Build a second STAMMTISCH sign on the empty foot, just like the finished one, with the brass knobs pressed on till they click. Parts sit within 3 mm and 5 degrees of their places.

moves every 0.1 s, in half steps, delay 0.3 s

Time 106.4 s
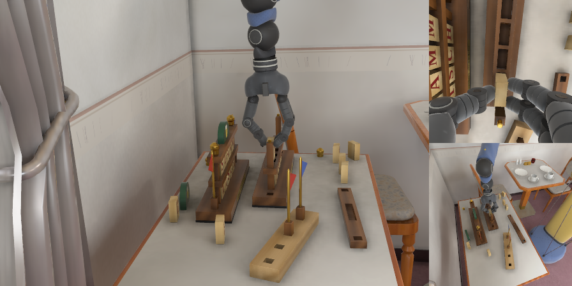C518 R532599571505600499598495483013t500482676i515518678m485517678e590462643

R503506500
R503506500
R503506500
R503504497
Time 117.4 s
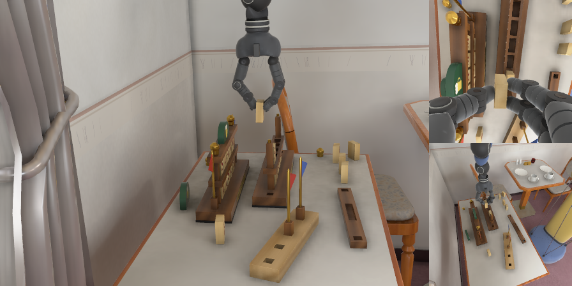C518 R528578577502600499598498483013t500482676i515517678m485517678e594448647

R510560504
R506540500
R504520498
R504506498
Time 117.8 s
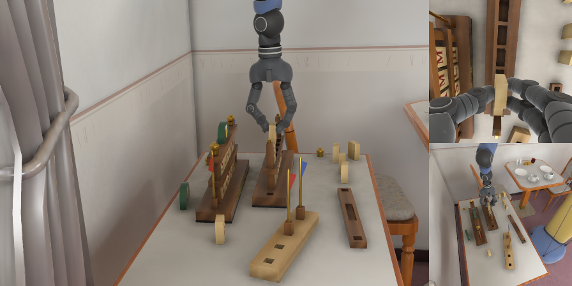C518 R535593582503600499598497481013t500482676i515517678m485517678e598457651

hold
hold
hold
hold
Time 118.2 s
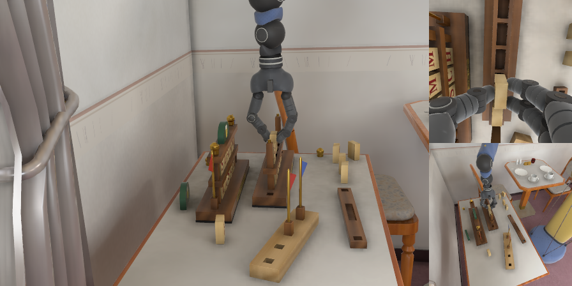C518 R535600582503600499598497481013t500482676i515517678m485517678e598460651

hold
R500496497
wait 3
R501498499500500497500
R497502500498500490500
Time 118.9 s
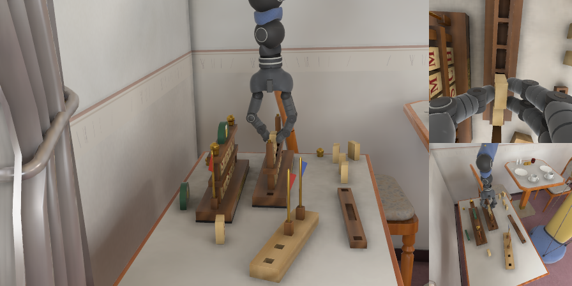C518 R535599582503600499598497481013t500482676i515517678m485517678e598460651

R496504499498500490500
R498506496500500494500
R501506499
R504506498
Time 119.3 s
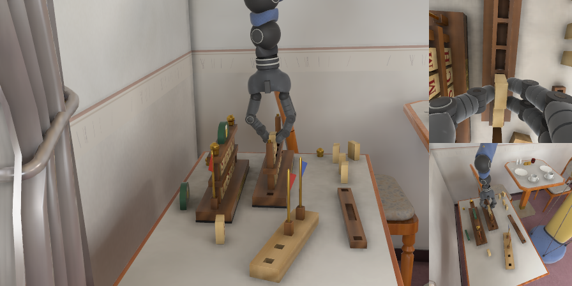C518 R535600582506600499598494481013t500482676i515517678m485517678e596460649

R504506498
R503506497
R501506499
R501506499
